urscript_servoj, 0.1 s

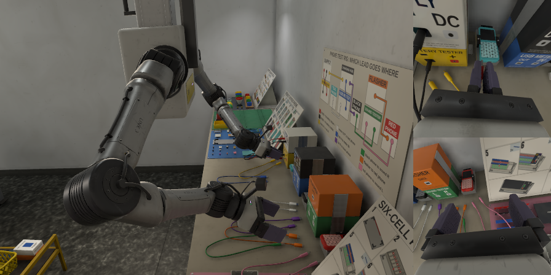R joints -27 69 -30 129 -44 -48 -78, 334 -360 178, 90 0 -44, 0 -100 0, 94. L joints 21 50 -76 107 -40 -50 -80, 440 232 91, 89 -13 -44, -14 -99 0, 8. Torso joints 527. Base. Camera 219 -995 681, -8 93 -37, 100 6 -6
servoj([-0.4738, 1.1956, -0.5233, 2.2439, -0.7766, -0.8296, -1.3641]) # right
rq_move(0) # right
servoj([0.3746, 0.8773, -1.3288, 1.8682, -0.6964, -0.8679, -1.3919]) # left
rq_move(233) # left
set_torso([0.527])
set_base([0.000, 0.000, 0.0000])

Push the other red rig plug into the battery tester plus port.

servoj([0.3211, 0.8321, -1.2947, 1.7588, -0.7478, -0.9157, -1.2989]) # left
rq_move(254) # left
